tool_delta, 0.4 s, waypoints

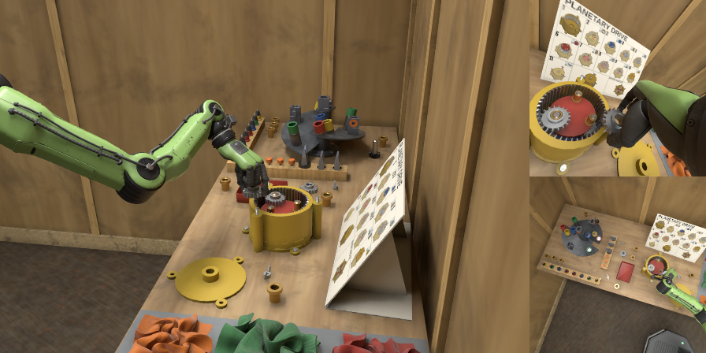R -42 610 1184, 12 99 -3, 77 -11 -62, 32, tips 13 15 124, 14 78 125, 6 45 63, -10 43 56. Base. Camera 782, -1 44 90, 100 2 0

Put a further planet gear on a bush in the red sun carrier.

R496522500498501512485t501524495i503475494m500500500r500499500 B500500500
